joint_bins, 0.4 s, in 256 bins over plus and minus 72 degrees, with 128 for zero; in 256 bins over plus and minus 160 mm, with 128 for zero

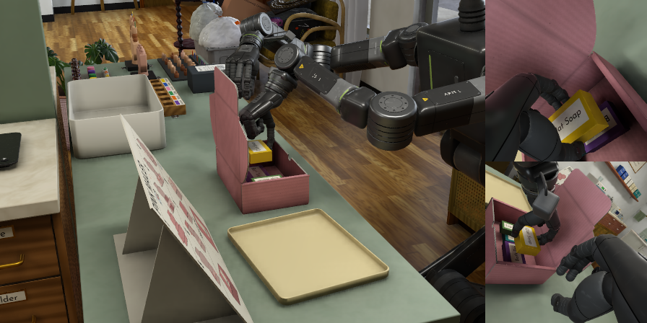R joints 71 51 -36 94 98 -67 -26, 574 -207 170, 20 32 -93, 50 78 38, 25, tips 15 27 124, 24 66 126, 6 67 125, -10 40 67, -21 39 59. L joints 91 3 -72 77 38 -99 58, 603 -25 90, 0 22 -98, -100 1 0, 49, tips 15 -15 124, 23 -80 126, 6 -79 125, -10 -43 56, -22 -42 51. Torso joints 183. Base. Camera 996 1284 636, -24 -89 -39, -96 28 -3

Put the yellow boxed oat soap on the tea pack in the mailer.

128 128 128 128 128 128 128 67 128 128 128 128 128 128 128 128 128 128 128 128 128 128 128 123 126 123 125 125 133 132 92 128 128 128 128 128 128 128 128 128 128 128 128 128 128 128 129 128 128 128
